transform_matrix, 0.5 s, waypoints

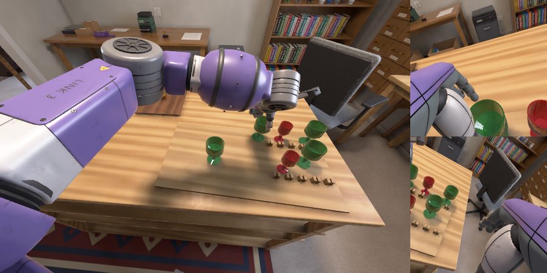R 345 -340 290, 0 0 -100, 100 0 0, 96, tips 15 -12 123, 21 106 124, 4 106 125, -13 107 122. L 618 -31 102, 13 -22 -97, -86 -51 0, 44, tips 15 -6 125, 15 -87 126, 6 -44 74, -10 -40 66. Base. Head 20 48. Camera 171 27 459, 63 23 -74, 34 -94 0
right matrix: 0.000 1.000 -0.001 0.345 1.000 0.000 0.001 -0.340 0.001 -0.001 -1.000 0.290; gripper: 0.096; thumb: 0.015 -0.012 0.123; index: 0.021 0.106 0.124; middle: 0.004 0.106 0.125; ring: -0.013 0.107 0.122
left matrix: 0.492 -0.860 0.133 0.618 -0.831 -0.510 -0.224 -0.031 0.260 -0.001 -0.966 0.102; gripper: 0.044; thumb: 0.015 -0.006 0.125; index: 0.015 -0.087 0.126; middle: 0.006 -0.044 0.074; ring: -0.010 -0.040 0.066
base: 0.000 0.000 0.000
head: 0.347 0.837

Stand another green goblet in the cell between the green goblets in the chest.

right matrix: 0.000 1.000 0.000 0.345 1.000 0.000 0.001 -0.340 0.001 0.000 -1.000 0.290
left matrix: 0.492 -0.860 0.134 0.618 -0.831 -0.510 -0.224 -0.031 0.261 -0.001 -0.965 0.098; gripper: 0.037; thumb: 0.015 -0.011 0.125; index: 0.016 -0.083 0.126; ring: -0.009 -0.041 0.066
